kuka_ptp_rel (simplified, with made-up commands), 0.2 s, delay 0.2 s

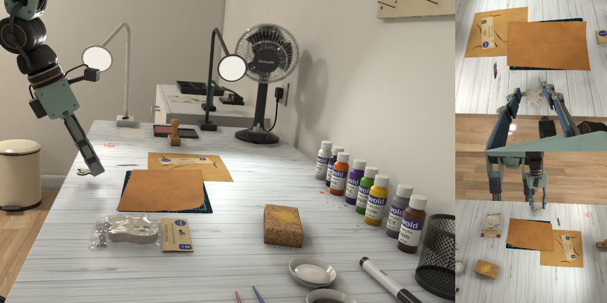R joints -10 39 28 147 42 -38 154, 357 186 47, 44 10 -89, 23 -97 0, 53. Torso joints 347. Camera 442 -683 322, 22 94 -26, 97 -20 10

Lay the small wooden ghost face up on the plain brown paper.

PTP_REL {A1 3.53, A2 -2.95, A3 -2.62, A4 -4.07, A5 -2.62, A6 8.52, A7 -6.56}
GRIP(50.5)
